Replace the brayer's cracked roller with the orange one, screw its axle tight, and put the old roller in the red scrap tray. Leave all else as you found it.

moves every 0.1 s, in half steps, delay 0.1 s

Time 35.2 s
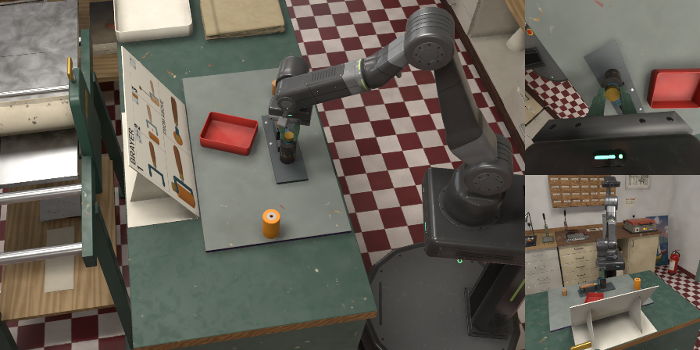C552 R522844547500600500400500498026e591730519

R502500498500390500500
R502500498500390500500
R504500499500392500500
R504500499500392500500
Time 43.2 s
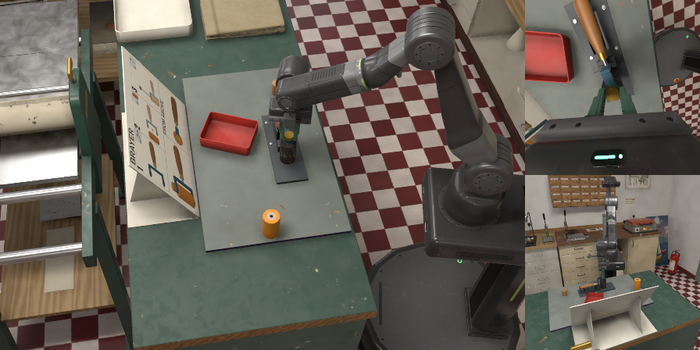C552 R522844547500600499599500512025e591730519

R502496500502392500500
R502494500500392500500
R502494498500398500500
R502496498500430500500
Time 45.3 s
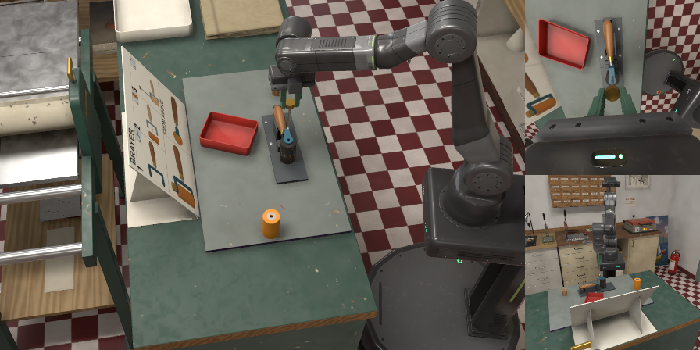C552 R521817558500600500600500506025e599726523

R492506598500590500500
R492506596502594500500
R493506594502596502500
R493504594501596504500
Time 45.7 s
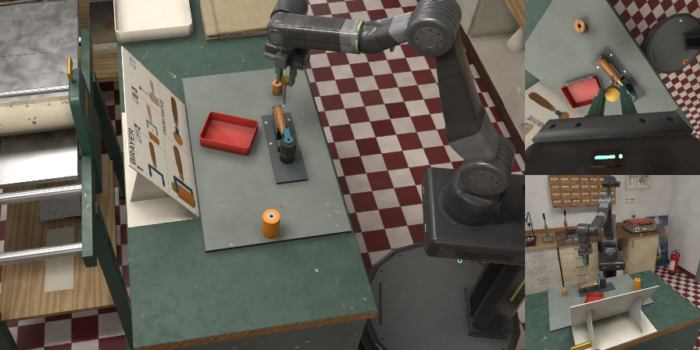C552 R519818580499600500581501441025e592732533

R492506596501598504500
R490506596501598504500
R490508596499594506500
R493514590499592506500
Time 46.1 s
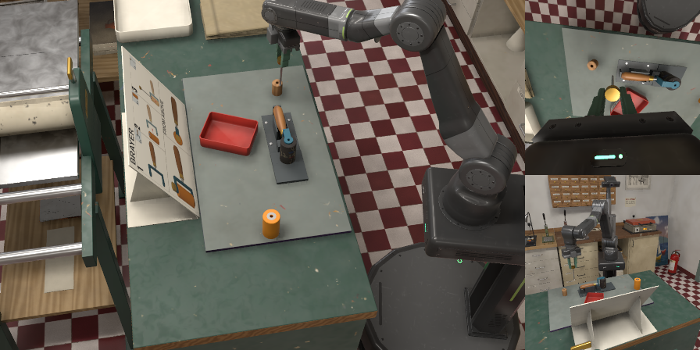C552 R516820601497600502518502402025e586739544

R496530566498588502500
R499542536496580497500
R501538514497556495500
R502526500497532495500
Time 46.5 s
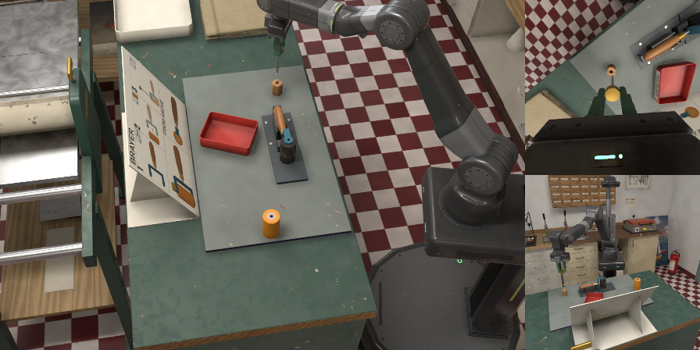C552 R515828615498600501457500410025e581747552

R503514496498516498500
hold
hold
hold
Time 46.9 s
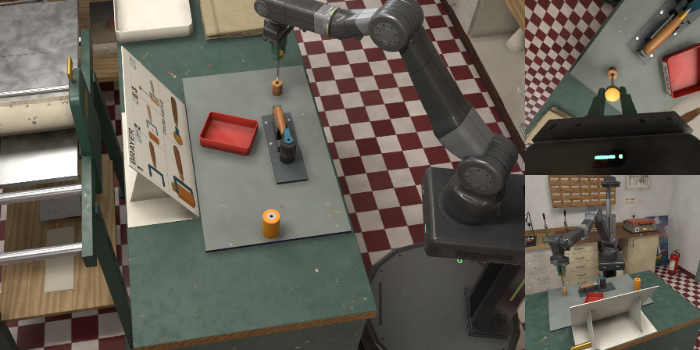C552 R515831615500600500448500415025e580748553

hold
hold
R501498496
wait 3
R502506498
R500514500
R500526500
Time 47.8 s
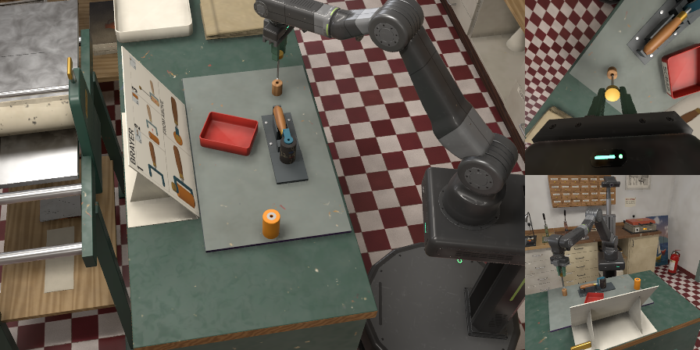C552 R515832614500600500448500415025e580749553

R500534498
R503538496
R503538496
R502532498
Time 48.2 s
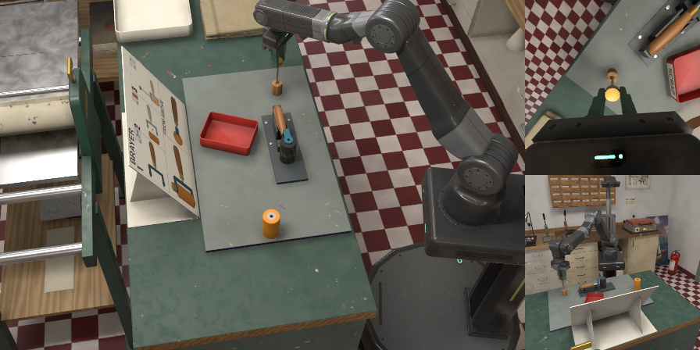C552 R515840615500600500448500415025e578751554

R502526498
R502516498
R500510498500500500524
hold
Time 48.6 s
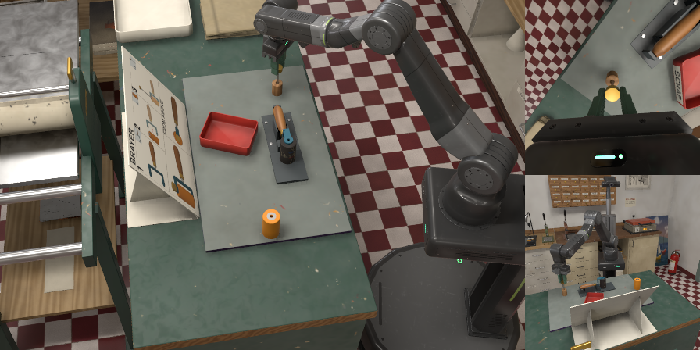C552 R515846615500600500448500415025e577753555

hold
R502498498
hold
hold
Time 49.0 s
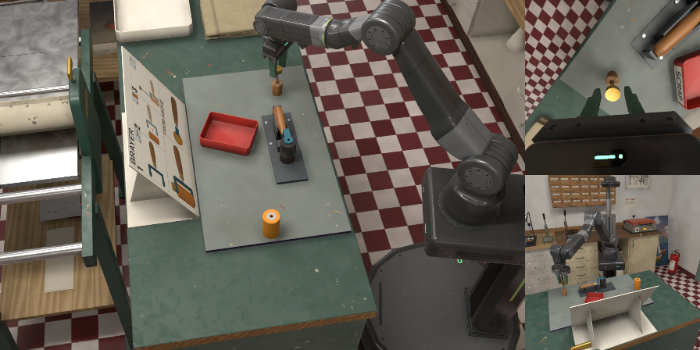C552 R515846615500600500448500415049e577753555

hold
hold
hold
hold
